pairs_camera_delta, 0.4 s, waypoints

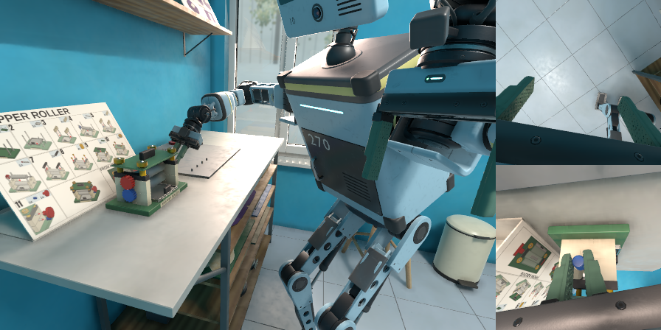R -264 -20 938, -36 85 -39, 93 32 -16, 15. L 186 20 287, -18 97 16, -43 -23 88, 110. Base. Camera 370, 4 -95 -32

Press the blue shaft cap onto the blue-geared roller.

R: position x=-3 y=+11 z=-12 rotation rx=-0.5 ry=+0.1 rz=+0.1 grip=-15 | L: position x=+0 y=+0 z=+0 | base forward=+0 left=+0 turn_left=+0.0
